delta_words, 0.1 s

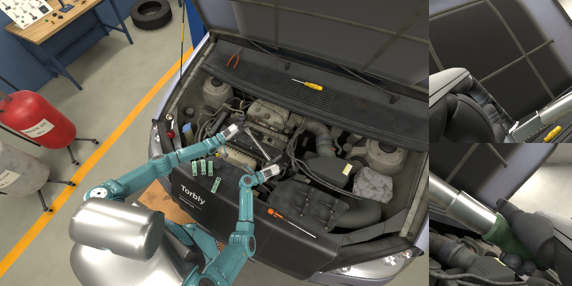R 280 1047 412, 58 67 46, 75 -67 2, 0, tips 64 98 76, 20 32 73, 4 36 70. L 108 944 607, 78 38 49, -34 92 -17, 0, tips 21 -44 80, 17 -48 124, 6 -43 75. Base. Camera 2006, -6 88 48, 100 7 0

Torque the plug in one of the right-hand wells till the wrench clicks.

R left 15 down 6 near 12 cw 8 tipright 4t500497504i502503489m502503485 L left 6 down 17 away 4 tipnear 1 ccw 1 tipleft 2t500499501i503516493m500500500 B500500500
